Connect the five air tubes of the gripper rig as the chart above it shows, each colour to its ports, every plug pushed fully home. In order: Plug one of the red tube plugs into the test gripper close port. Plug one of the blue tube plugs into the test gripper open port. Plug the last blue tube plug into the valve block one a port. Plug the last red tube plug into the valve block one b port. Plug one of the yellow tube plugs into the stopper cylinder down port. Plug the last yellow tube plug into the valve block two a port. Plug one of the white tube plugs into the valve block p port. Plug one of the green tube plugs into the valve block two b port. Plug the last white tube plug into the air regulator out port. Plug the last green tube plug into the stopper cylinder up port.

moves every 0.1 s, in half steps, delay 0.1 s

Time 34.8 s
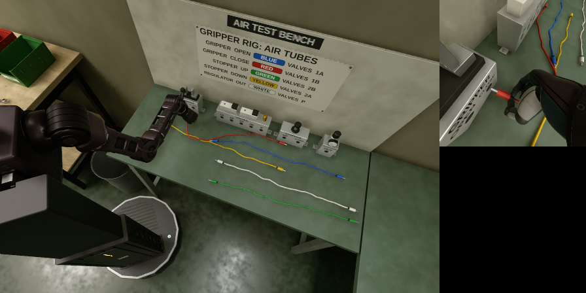C562 R463754430476586544585541466000t514529591i516545592m506538554r491536547l482535543e427702354

hold
hold
hold
hold
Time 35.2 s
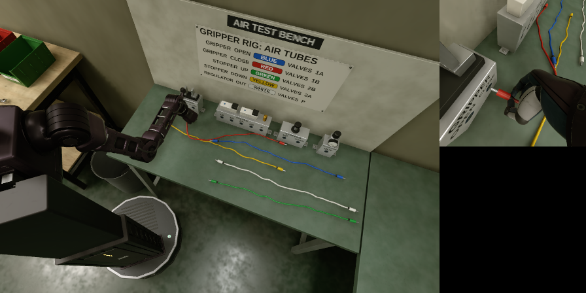C562 R463754430476586545585541466000t514529591i516545592m506538554r491536547l482535543e427702354

hold
hold
hold
hold
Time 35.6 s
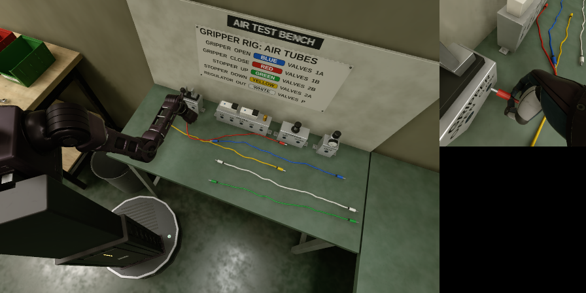C562 R463754430476586545585541466000t514529591i516545592m506538554r491536547l482535543e427702354

R500498502
hold
R501500504
R501500504
